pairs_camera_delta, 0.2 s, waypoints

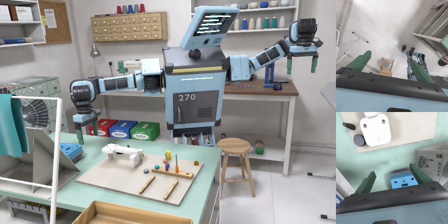R -364 116 1181, 5 95 31, -36 30 -88, 94. L 650 -199 1254, 5 95 31, -100 7 -5, 110. Base. Camera 1460, -5 -95 -31

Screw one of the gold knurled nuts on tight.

R: position x=+64 y=+0 z=-12 grip=-40 | L: position x=+0 y=+0 z=+0
